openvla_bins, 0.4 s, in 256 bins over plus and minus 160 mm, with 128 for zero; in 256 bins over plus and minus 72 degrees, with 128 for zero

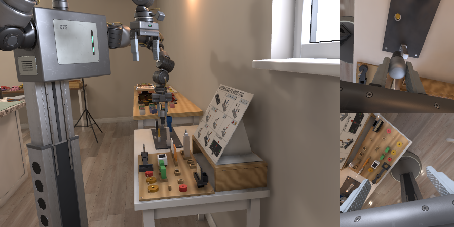R -86 -203 1028, 4 98 20, -54 19 -82, 110. L -44 2 1624, 4 98 20, 99 -7 12, 30. Base. Camera 512, -4 -98 -20

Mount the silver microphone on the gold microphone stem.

128 128 128 128 128 128 255 110 141 186 128 128 128 0 128 128 128
